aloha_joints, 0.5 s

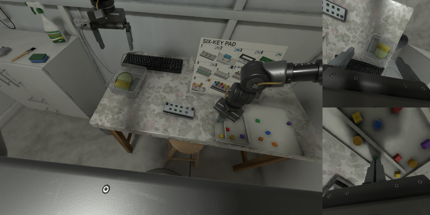R joints 98 36 -123 114 -61 -5 26, 458 -267 32, 0 0 -100, -65 -76 0, 3. L joints 129 18 -127 80 -75 40 145, 588 235 325, 0 0 -100, 0 100 0, 110. Torso joints 668. Base. Camera 121 7 602, 56 5 -83, 10 -100 0
[2.249, 0.317, -2.210, 1.397, -1.308, 0.695, 2.533, 1.00, 1.710, 0.621, -2.151, 1.986, -1.068, -0.085, 0.449, 0.02, 0.668, 0.000, 0.000, 0.000]

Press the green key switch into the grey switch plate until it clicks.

[2.248, 0.316, -2.212, 1.392, -1.308, 0.697, 2.529, 1.00, 1.835, 0.531, -2.101, 2.018, -1.118, 0.042, 0.455, 0.00, 0.668, 0.000, 0.000, 0.000]
